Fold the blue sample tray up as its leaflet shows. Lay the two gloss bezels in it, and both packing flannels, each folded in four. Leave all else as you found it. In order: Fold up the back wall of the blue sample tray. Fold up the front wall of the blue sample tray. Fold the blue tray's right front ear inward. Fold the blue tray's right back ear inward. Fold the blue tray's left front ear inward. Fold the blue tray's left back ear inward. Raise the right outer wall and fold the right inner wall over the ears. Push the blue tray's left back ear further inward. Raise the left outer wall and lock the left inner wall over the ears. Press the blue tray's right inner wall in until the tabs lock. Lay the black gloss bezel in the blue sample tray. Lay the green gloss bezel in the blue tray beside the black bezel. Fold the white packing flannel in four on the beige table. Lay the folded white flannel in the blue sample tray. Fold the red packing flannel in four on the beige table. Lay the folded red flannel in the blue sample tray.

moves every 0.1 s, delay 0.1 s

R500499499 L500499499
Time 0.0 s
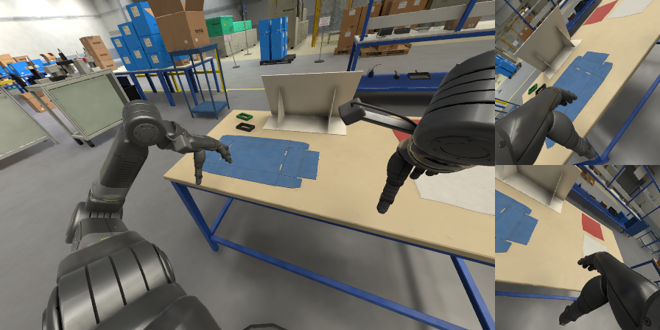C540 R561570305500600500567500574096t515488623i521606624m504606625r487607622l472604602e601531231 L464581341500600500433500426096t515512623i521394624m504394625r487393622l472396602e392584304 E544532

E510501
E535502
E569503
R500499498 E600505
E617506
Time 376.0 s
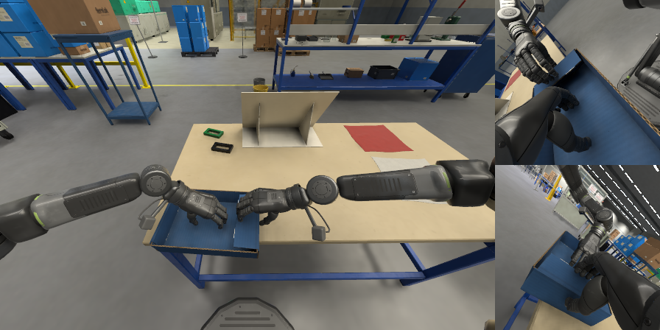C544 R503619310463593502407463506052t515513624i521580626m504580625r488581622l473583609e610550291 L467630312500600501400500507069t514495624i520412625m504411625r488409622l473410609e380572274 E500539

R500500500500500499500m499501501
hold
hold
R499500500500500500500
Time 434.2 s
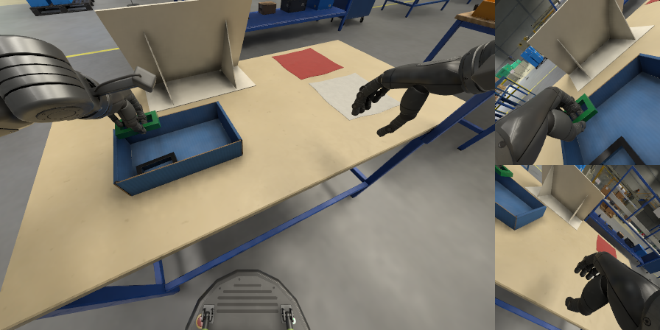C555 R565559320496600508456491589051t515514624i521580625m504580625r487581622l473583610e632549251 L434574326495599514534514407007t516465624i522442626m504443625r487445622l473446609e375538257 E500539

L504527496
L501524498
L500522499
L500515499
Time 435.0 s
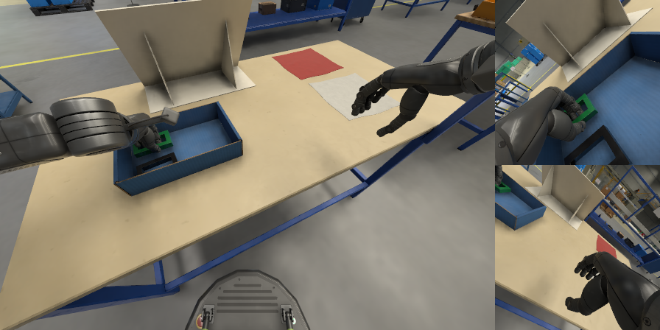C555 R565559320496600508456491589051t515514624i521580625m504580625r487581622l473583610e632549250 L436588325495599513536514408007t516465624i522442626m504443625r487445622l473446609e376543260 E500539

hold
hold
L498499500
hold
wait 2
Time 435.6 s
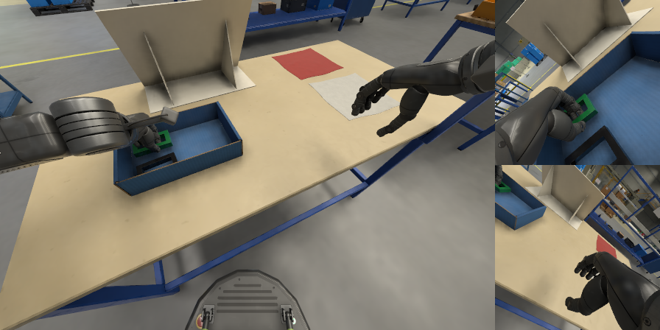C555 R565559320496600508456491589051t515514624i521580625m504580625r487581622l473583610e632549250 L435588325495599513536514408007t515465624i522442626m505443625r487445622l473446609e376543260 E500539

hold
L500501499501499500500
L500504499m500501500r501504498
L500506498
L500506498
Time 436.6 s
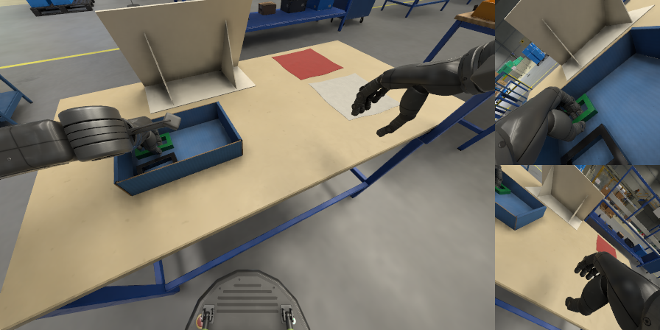C555 R565559320496600508456491589051t515514624i521580625m504580625r487581622l473583610e632549251 L435590325495599513537514408007t515465624i522442626m505442625r488445622l473446609e376544260 E500539

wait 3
Lt499489497i499508498r500503499
Lt500497499i500502499m500501500r500501500
Lt500501500i500499500m500499500r500499500l500499500
Lt500501500m500498500r500498500l500498500
Lt500502500i500498500m500497500r500498500l500497500
Lt500502500i500498500m500497500r500497500l500497500
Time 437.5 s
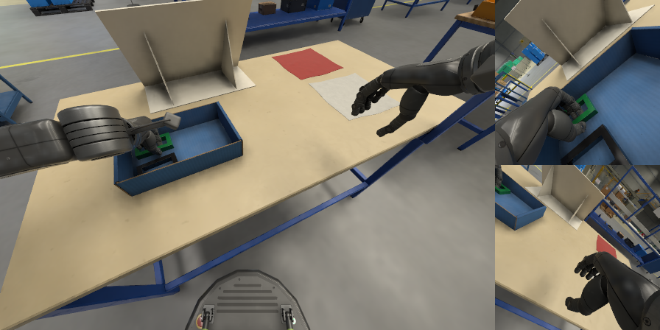C555 R565559320496600508456491589051t515514624i521580625m504580625r487581622l473583610e632549251 L435590325495599513536514408011t516466624i522440626m505441625r487443622l473445609e376544260 E500539

Lt500506500i500493500m500495500r500493500l500493500
Lt499507500i500495500r500493500l500492500
Lt499507500m500497500r500495500l499491500
Lt499506501
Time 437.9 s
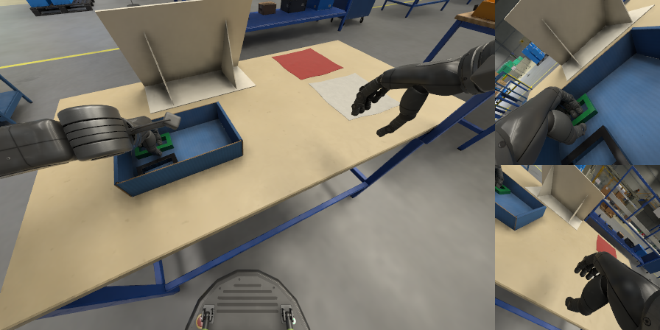C555 R565559320496600508456491589051t515514624i521580625m504580625r487581622l473583610e632549250 L435590325495599513537514408020t515470624i522435626m505436625r487436622l473436609e376544260 E500539

L499498499t499505501r500499500
L499493499i499500500m499499500
L499487499
L500477499t500499500
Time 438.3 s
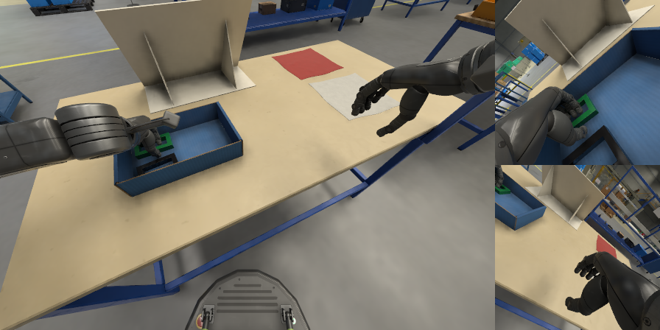C555 R565559320496600508456491589051t515514624i521580625m504580625r487581622l473583610e632549250 L435589325495599513536514408026t515475625i521434626m504435625r487434622l472432609e376544260 E500539

L500473499500501500500t500499500i500498500m500498500r500498500l500498500
L501473499499506500500
L501476499498510500500t500501500i500497500m500497500r500496500l500497500
L502475497498515500500t500502500i500497500m500497500l500497500
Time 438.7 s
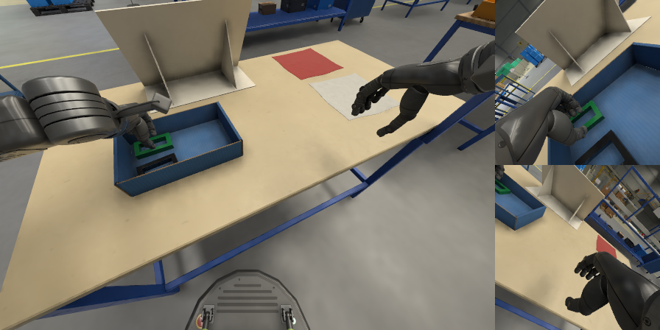C555 R565559320496600508456491589051t515514624i521580625m504580625r487581622l473583610e632549250 L435580325495599513532513406027t515475625i521433626m504433625r487432622l472430609e375541259 E500539

L505473496498517500500
L507473494497518500500t500504500i500496500m500496500r500496500l500496500
L510473493497518500500t501502500i500498500m500498500r500498500l500498500e498491494
L513476491497518500500t501505500i500495500m500495500r500495500l500495500e498491495
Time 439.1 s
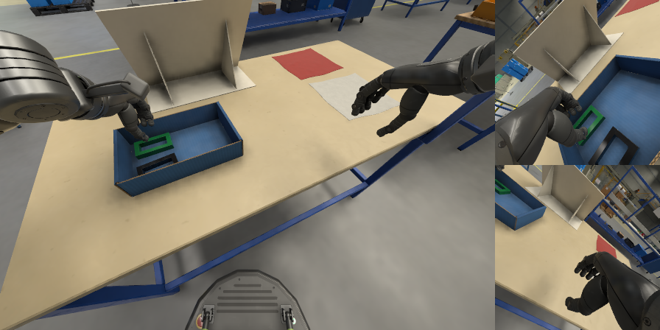C555 R565559320496600508456491589051t515514624i521580625m504580625r487581622l473583610e632549251 L438570324498600510511510401034t514478625i521429626m504429625r487428622l472426609e374539255 E500539

L515477490497518500500t500502500i500498500m500498500r500498500l500498500e500491498
L517480488497519499500t500504500i500497500m500496500r500496500l500496500
L518483488497518500500m500498500
L516487489497515500500
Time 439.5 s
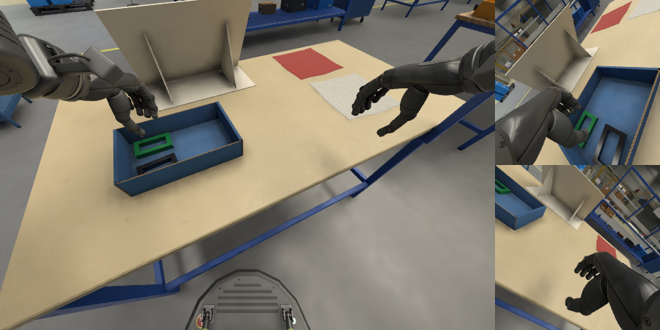C555 R565559320496600508456491589051t515514624i521580625m504580625r487581622l473583610e632549250 L444562320500600506486506401041t515481625i521425626m504425625r487424622l472422609e374535254 E500539

L512491492498510500500
L507495495499505499500
hold
hold
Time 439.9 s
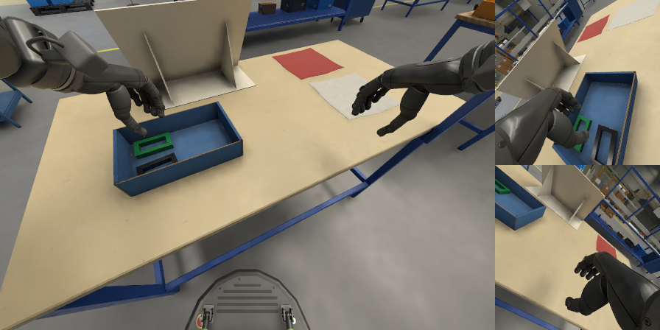C555 R565559320496600508456491589051t515514624i521580625m504580625r487581622l473583610e632549250 L448559317501600504475504403043t515482625i521424626m504424625r487423622l472421609e374534255 E500539

L499500499500500500500
hold
B501497501
B502488504
B504475508
B506463511
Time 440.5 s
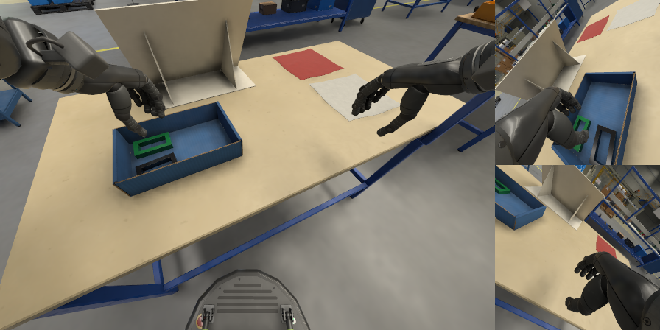C555 R565559320497600508456491589051t515514624i521580625m504580625r487581622l473583610e632549250 L448559317501600504474504403043t515482625i521424626m504424625r487423622l472421609e375534256 E500539

B508452515
B509444517
B510438520
B511435520
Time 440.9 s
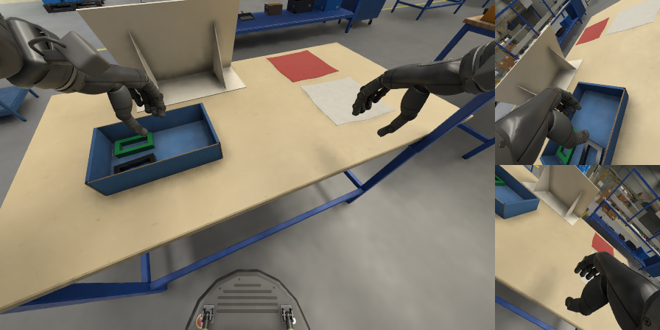C555 R565559320496600508456491589051t515514624i521580625m504580625r487581622l473583610e630549249 L448559317501600504474504403043t515482625i521424626m504424625r487423622l472421609e372534256 E500539

B512433521
B512434521
B511438520
B510444518
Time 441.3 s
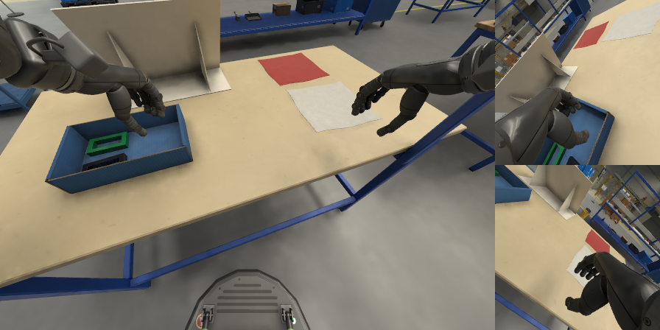C555 R565559320496600508456491589051t515514624i521580625m504580625r487581622l473583610e629549249 L448559317501600503474504403043t515482625i521424626m504424625r487423622l472421609e371534255 E500539

B508452515
B506463511
B504474508
B502487504
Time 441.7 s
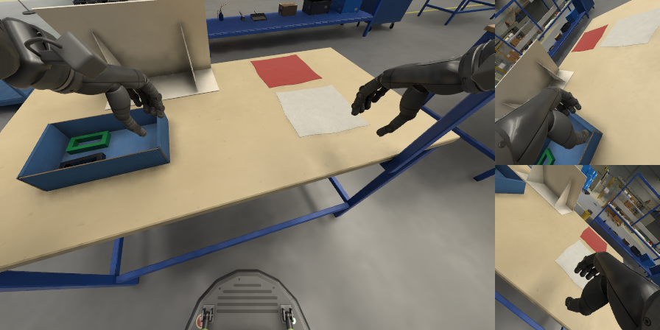C555 R564559320496600508456491589051t515514624i521580625m504580625r487581622l473583610e629549250 L447559317501600504474504403043t515482625i521424626m504424625r487423622l472421609e372534255 E500539

hold
L498499499 B500500500
B500499501
B500497501
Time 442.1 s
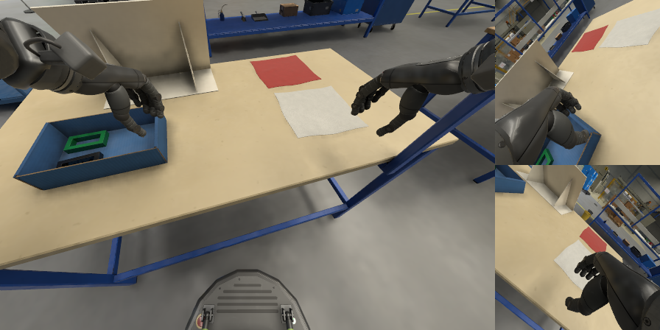C555 R564559320497600508456491589051t515514624i521580625m504580625r487581622l473583610e632549251 L448559317501600504475504403043t515482625i521424626m504424625r487423622l472421609e375535255 E500539

B501495501
B501494502
B501493502
B501493502
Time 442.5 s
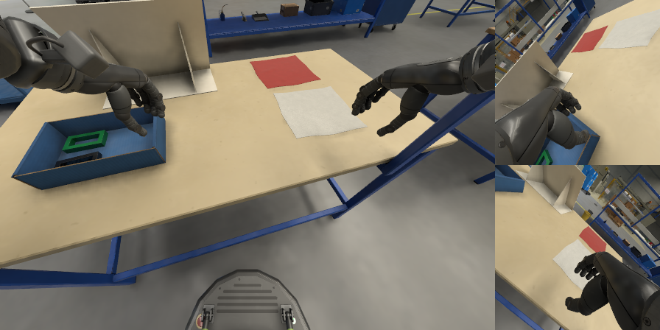C555 R565559320496600508456491589051t515514624i521580625m504580625r487581622l473583610e632549250 L448559317501600503474504403043t515482625i521424626m504424625r487423622l472421609e374534255 E500539

B501492502
B501491503
B502491503
B502490503
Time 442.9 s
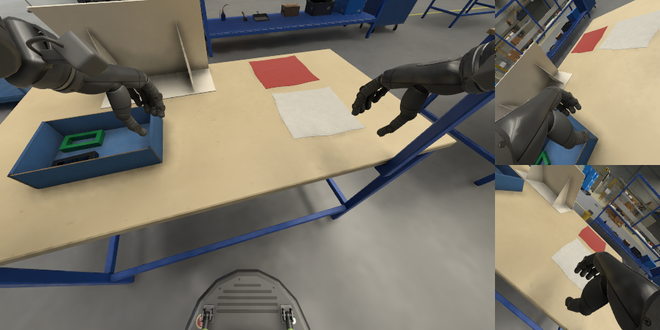C555 R565559320496600508456491589051t515514624i521580625m504580625r487581622l473583610e632549250 L448559317501600504474504403043t515482625i521424626m504424625r487423622l472421609e374534255 E500539

B502490503
B501489504
B502489504
B502489504
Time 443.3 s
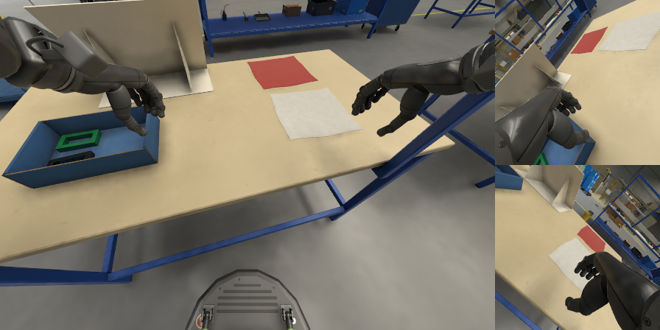C555 R565559320496600508456491589051t515514624i521580625m504580625r487581622l473583610e631549250 L448559317501600503474504403043t515482625i521424626m504424625r487423622l472421609e374534255 E500539

B502489503
B501489503
B501489503
B502489504
